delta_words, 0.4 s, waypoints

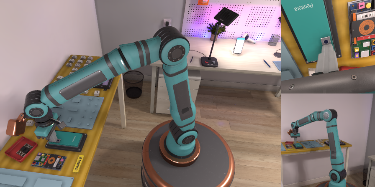R -392 765 532, -1 100 0, -13 0 -99, 0. Camera 809, 0 67 74, 100 0 0

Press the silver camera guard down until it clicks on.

R up 10 open 1
